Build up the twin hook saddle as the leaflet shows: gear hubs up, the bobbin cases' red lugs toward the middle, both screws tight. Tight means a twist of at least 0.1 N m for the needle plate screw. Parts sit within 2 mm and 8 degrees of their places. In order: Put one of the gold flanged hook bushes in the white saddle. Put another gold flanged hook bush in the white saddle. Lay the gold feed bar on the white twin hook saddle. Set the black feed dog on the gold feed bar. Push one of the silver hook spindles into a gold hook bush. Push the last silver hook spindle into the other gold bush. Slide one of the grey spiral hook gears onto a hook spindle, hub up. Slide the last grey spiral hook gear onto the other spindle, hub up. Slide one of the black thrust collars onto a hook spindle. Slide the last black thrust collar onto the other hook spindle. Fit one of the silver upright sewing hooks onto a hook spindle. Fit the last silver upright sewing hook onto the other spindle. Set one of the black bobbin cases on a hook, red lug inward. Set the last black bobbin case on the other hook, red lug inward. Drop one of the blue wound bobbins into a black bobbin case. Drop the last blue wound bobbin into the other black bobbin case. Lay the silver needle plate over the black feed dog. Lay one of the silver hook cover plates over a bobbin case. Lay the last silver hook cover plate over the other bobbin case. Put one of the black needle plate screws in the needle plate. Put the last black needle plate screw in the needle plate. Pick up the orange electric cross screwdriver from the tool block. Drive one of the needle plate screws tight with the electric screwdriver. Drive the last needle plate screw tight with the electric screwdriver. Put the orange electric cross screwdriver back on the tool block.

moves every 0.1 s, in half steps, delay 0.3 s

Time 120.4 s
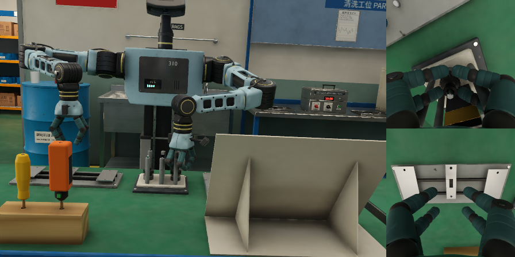C511 R400570539500600500600500504039t518472631i519527631m481527631r481473631e348504594 L494590531500600500460500408007t519511609i519488608m481481608r481518608e562525566

hold
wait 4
L503476502
L503452502
L504424501
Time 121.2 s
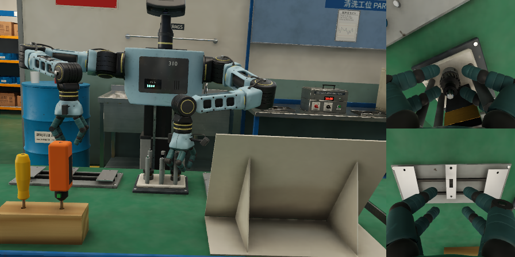C511 R400570539500600500600500504039t518472631i519527631m481527631r481473631e348504594 L494590531500600500460500408027t519522609i519479609m481478609r481521609e562525566

L512412501500494500500
L538426500500470500500
L571450497500440500500
L598482496502418501500
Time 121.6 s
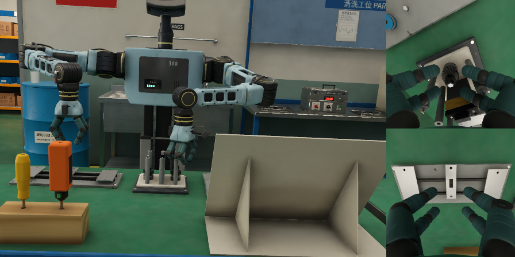C511 R400570539500600500600500504039t518472631i519527631m481527631r481473631e348504594 L495580531500600500461500408027t519522609i519478609m481478609r481521609e563522566

L610506493502408501500
L615526494501406498500
L615536494501406498500
L615538494501406498500
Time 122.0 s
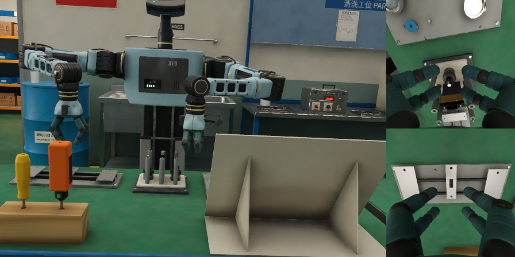C511 R400570539500600500600500504039t518472631i519527631m481527631r481473631e348504594 L506574530500600500492500400027t519522609i519478609m481478609r481521609e570519570

L615540494500406500500
L616540495500406500500
L616540495501406498500
L616540495500406497500e531494545
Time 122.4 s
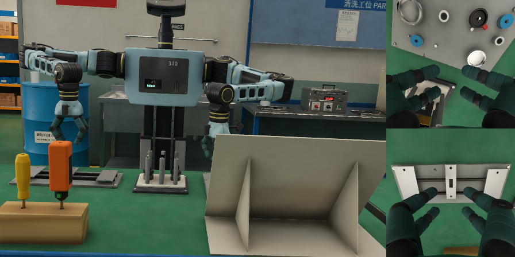C511 R400570539500600500600500504039t518472631i519527631m481527631r481473631e348504594 L524580529499600500545500411027t519522609i519478609m481478609r481521609e580520579

L615538494500406497500
L612538494498406499500
L606538495500412500500
L584540497500432500500
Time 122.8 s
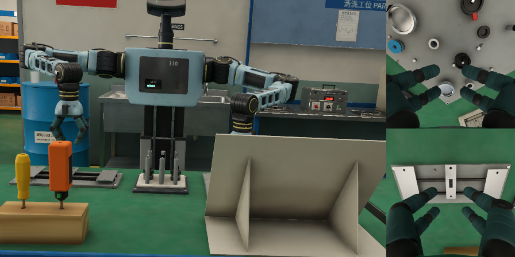C511 R400570539500600500600500504039t518472631i519527631m481527631r481473631e348504594 L546588528500600500588500453027t519522609i519478609m481478609r481521609e588520590

L557538499498454499500
L530528501498476499500
hold
hold
